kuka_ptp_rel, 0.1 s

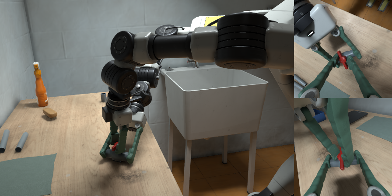R joints 122 29 -114 91 -9 -5 92, 732 -10 25, 46 70 -55, 84 -55 1, 80. L joints 133 -4 -111 47 -64 29 -15, 727 -18 58, 6 -28 -96, -27 92 -28, 28. Torso joints 376. Camera 768 758 483, -17 -93 -33, -98 19 -4

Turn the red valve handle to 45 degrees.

R: PTP_REL {A1 0.01, A2 -0.05, A3 0.00, A4 -0.01, A5 -0.02, A6 -0.02, A7 0.02}
R: GRIP(70.0)
L: PTP_REL {A1 -0.69, A2 0.28, A3 2.05, A4 -0.40, A5 -1.48, A6 -1.69, A7 5.65}
L: GRIP(22.3)
